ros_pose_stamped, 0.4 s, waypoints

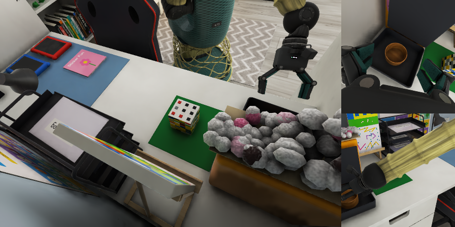R 888 -110 141, 63 -39 -68, -53 -85 0, 112. Camera 1129 -505 645, -53 6 -85, 30 95 -12
pose: {position: {x: 0.8876, y: -0.1101, z: 0.1409}, orientation: {x: 0.880, y: -0.252, z: 0.387, w: 0.110}}
gripper: {position: 0.1115}

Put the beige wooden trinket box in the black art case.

pose: {position: {x: 0.8824, y: -0.1062, z: 0.1509}, orientation: {x: 0.880, y: -0.252, z: 0.386, w: 0.111}}
